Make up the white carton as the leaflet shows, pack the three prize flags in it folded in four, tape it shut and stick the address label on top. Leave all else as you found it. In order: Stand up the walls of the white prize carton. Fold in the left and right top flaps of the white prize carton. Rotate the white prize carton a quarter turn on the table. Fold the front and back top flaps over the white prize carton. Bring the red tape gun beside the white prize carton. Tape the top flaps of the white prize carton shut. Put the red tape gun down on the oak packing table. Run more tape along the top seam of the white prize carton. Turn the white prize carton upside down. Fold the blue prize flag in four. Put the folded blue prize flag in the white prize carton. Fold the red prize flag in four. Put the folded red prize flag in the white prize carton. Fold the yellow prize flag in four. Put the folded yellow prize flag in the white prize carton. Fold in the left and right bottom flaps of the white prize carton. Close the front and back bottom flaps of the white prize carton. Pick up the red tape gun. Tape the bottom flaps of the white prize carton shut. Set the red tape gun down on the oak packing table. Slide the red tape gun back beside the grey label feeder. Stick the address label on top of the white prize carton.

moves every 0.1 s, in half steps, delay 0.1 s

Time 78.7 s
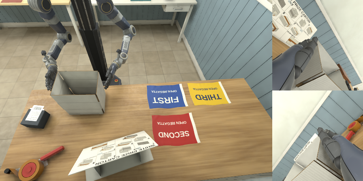C557 R383671381594494467467491406030t555604574i527644597m504653602r483642602l460622585e347681499 L442670387407494463464492593030t556396574i527357597m504346602r482355597l460376584e489669508

L524484509526510508500e550460492
L525480506528508507500e550458492
L525476503529506505500e549454488
L521474501530506507500e549450485
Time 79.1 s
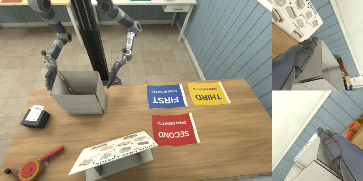C557 R383671381594494467467491406030t555604574i527644597m504653602r483642601l460622585e347681499 L447666389405494469472473592030t556396574i527357597m504346602r482355597l460376584e500660506

L520474497532504506500e547448482
L519472495530500503500e543448480
L515468493528498501500e538446481
L514468492527496502500e533448477
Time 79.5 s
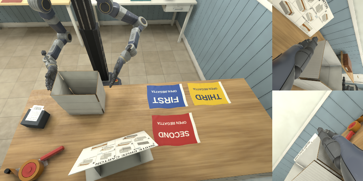C557 R383671381594494467467491406030t555604574i527644597m504653602r483642601l460622585e347681499 L452661388404499471475451584030t556396574i527357597m504346602r482355597l460376584e510648502

L511468492524494502500e529450478
L508468491523492500500e526452478
L507470490520492500500e521454479
L506474491514492499500e515460481
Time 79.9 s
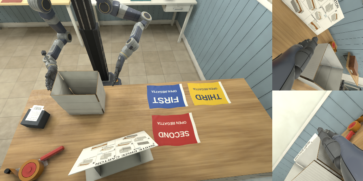C557 R383671381594494467467491406030t555604574i527644597m504653602r483642601l460622585e347681500 L456654386406504467472435571030t556396574i527357597m504346602r482355597l460376584e517637498

L501476492512492499500e512468483
L501478494510492500500e509474486
L500482497507494500500e507480492
L499488498504496499500
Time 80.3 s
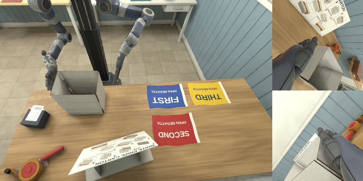C557 R383671381594494467467491406030t555604574i527644597m504653602r483642601l460622585e347681500 L457649383408508462468429562030t556396574i527357597m504346602r482355597l460376584e520629494

hold
hold
hold
hold
R498486504513498497500r500499500 L490500500503500500500
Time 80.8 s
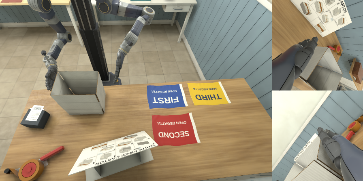C557 R383671381594494467467491406030t555604574i527644597m504653602r483642601l460622585e347681500 L457648383409509461467427560030t556396574i527357597m504346602r482355597l460376584e520627493

R499474506526498498500r500503496 L480500497504502499500
R498470504530498497500 L478498497504502499500
R497470502530498497500r499505494 L478500497
R498472501530498497500 L478500497503502500500
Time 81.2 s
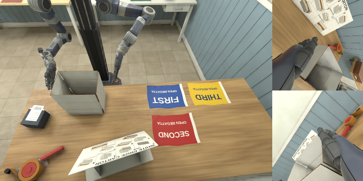C557 R383667382595498468468507405030t555604574i527644597m504653602r483641602l460622585e347681500 L454648382408510462467426558030t556396574i527357597m504346602r482355597l460376584e521625490

R500474500530498497500 L478500497506502501500
R499474498530498497500r500499500 L480500497506500501500
R498474497530498497500r500503496 L479500499504500499500
R496474495532498496500 L478498497504502499500
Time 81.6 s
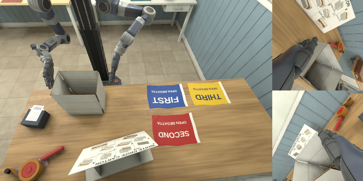C557 R383661381595503470470530409030t555604574i527644597m504653602r483641602l460622585e345682494 L450649381408511463468424556030t556396574i527357597m504346602r482355597l460376584e521623486

R498476494532498496500 L478500497506502501500
R498478491530498497500 L478500497
R498478491530498497500 L479500499504502499500e499484476
R498478491530498497500r500499500 L479500499504502499500e499482476
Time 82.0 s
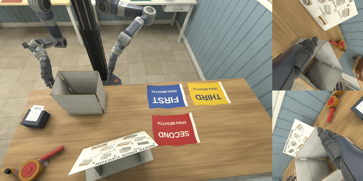C557 R383656379596508472472551419030t555604574i527644597m504653602r483642601l460622585e340683481 L445649380408512464469422554030t556396574i527357597m504346602r482355597l460376584e521621482

R498480491530498497500r500503496 L480500497506500501500
R497482490530498497500 L479500499506502501500
R499482488529498498500 L478500497504502499500
R499484486529498498500 L478500497504500499500
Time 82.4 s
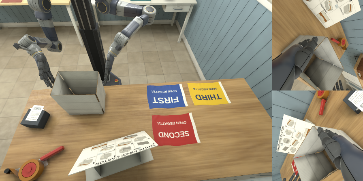C557 R383652377596512476475570433030t555604574i527644597m504653602r483641602l460622585e336681466 L441649379407514466470419551030t556396574i527357597m504346602r482355597l460376584e521618477

R500486487529498498500 L478500497506502501500
R510490490523496497500 L476498495508502501500
R522492493516496501500r500499500 L474496492510502500500
R529494495512496503500r499503496 L472494489512504499500
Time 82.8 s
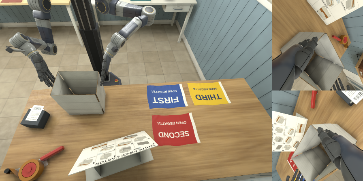C557 R384649374597515480477583449030t555604574i527644597m504653602r483642601l460622585e333676453 L436650378407515467470417547030t556396574i527357597m504346602r482355597l460376584e520615471

R532498496511496504500 L467496490513504497500e486474453
R534502495510496507500r499504495e499480466 L464500489514504495500
R536504495512496509500r499502496 L460504490512504493500
R539510495513496507500r499498501 L457510490514504495500m499502503r500502503
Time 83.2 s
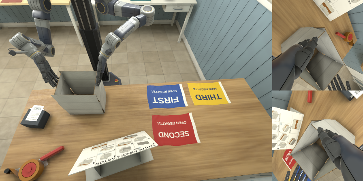C557 R392649372596522485473587458030t555604574i527644597m504653602r483645598l460622585e333670443 L429650374407522472468413538031t556396574i527357597m505345599r482353595l460376584e516607459

R542516496513496507500r499501497 L457516490514504495500m499503504
R538518494513498507500r498501497 L460518490514502495500r500504505
R536522495512498506500r498501496 L463522491514502495500m498504504r500503504
R534526495512498506500 L466526491515502496500
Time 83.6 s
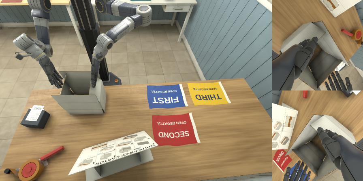C557 R399652371595530488468588465030t555604574i527644597m504653602r483645598l460622585e336667438 L422653372408530476463412531030t556396574i527357597m505345601r483354596l460376584e511605451

R531530494513498507500m500500501 L468528491515502496500m498502502
R526534495510498507500r499500500 L471532492514502495500m497503503r500503503
R522536496509498506500r501499503 L474534495511502494500r500500499
R516536495509498506500m499497503r501498504 L479536496510502497500
